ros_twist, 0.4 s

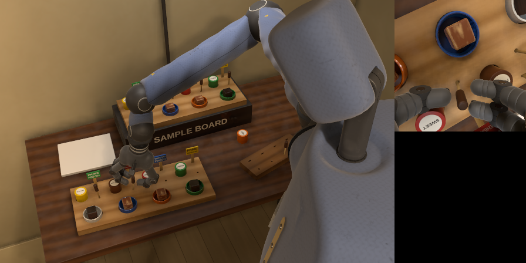R 673 -481 55, 24 -3 -97, 97 7 23, 22, tips 0 -23 158, 15 22 160, -15 22 160. Base. Camera 110 559 1298, 23 -71 -66, -96 -27 -4

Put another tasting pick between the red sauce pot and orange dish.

twist: {linear: {x: -0.008, y: -0.005, z: 0.086}, angular: {x: -0.02, y: -0.01, z: 0.02}}
gripper: {position: 0.023}
thumb: {thumb_x: 0.000, thumb_y: 0.000, thumb_z: 0.000}
index: {index_x: 0.000, index_y: 0.000, index_z: 0.000}
middle: {middle_x: 0.000, middle_y: 0.000, middle_z: 0.000}
cmd_vel: {linear: {x: 0.000, y: 0.000}, angular: {z: 0.000}}
